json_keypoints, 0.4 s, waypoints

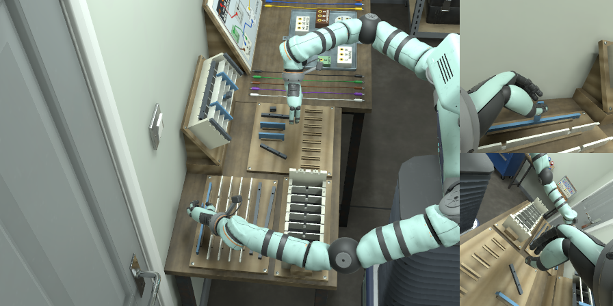R 519 -171 172, 0 0 -100, -1 100 0, 14, tips 12 26 104, 18 53 106, 3 53 105. L 767 111 79, 16 -81 -57, -99 -13 -9, 18, tips 13 -24 105, 18 -55 106, 4 -55 106. Base. Camera 462 1104 1523, 13 -63 -76, -99 -14 -6
{"right": {"points": [518.9, -171.0, 292.3, 519.1, -187.8, 172.2, 518.9, -153.5, 172.3], "thumb": [12.5, 25.8, 104.1], "index": [18.0, 52.6, 105.6], "middle": [3.5, 52.8, 105.4]}, "left": {"points": [748.2, 208.1, 147.2, 748.3, 108.8, 77.3, 785.6, 113.6, 80.7], "thumb": [12.8, -24.3, 104.7], "index": [17.8, -54.5, 105.5], "middle": [3.5, -54.9, 105.5]}, "base": [0.0, 0.0, 0.000]}

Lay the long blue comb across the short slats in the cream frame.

{"right": {"points": [518.9, -171.1, 292.3, 519.2, -187.9, 172.3, 519.0, -153.5, 172.4], "thumb": [12.4, 25.3, 104.1], "middle": [3.2, 53.1, 105.5]}, "left": {"points": [748.8, 206.9, 131.7, 748.8, 107.6, 61.8, 786.4, 112.4, 65.3], "thumb": [12.9, -24.0, 104.7], "index": [17.7, -54.7, 105.5], "middle": [3.5, -55.0, 105.6]}}
